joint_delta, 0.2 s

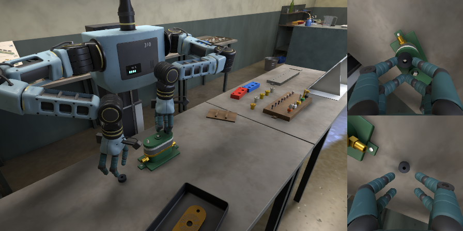R joints 97 78 -116 134 -100 81 -67, 315 -282 66, -9 -6 -99, 57 -82 0, 37, tips 19 -27 131, 19 27 131, -19 27 131, -19 -27 131. L joints 80 11 -89 110 -97 87 67, 315 -66 116, -5 -9 -99, 85 -52 0, 21, tips 18 18 130, 19 -19 130, -19 -5 126, -19 5 126. Torso joints 734. Base. Camera 834 -503 554, -63 60 -49, 70 72 -2

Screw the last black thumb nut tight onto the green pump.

Rt500500500i500500500m500500500r500500500 L513496493492539515142485t500471484i500541473m500527480r500473480 B500500500
